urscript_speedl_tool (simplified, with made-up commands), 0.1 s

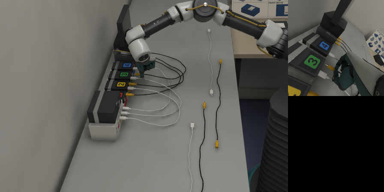R -79 927 1337, -3 100 1, 17 0 99, 0, tips 17 39 107, 19 52 108, 6 45 66, -10 41 59, -21 40 54. Base. Camera 1815, -5 62 79, 100 8 0

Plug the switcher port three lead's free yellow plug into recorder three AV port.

speedl(in_tool([0.006, -0.002, 0.004, 0.00, 0.00, 0.00]), a=5)
rq_move(255)
set_thumb([0.000, 0.000, 0.000])
set_index([0.000, 0.000, 0.000])
set_middle([0.000, 0.000, 0.000])
set_ring([0.000, 0.000, 0.000])
set_little([0.000, 0.000, 0.000])
set_base([0.000, 0.000, 0.00])
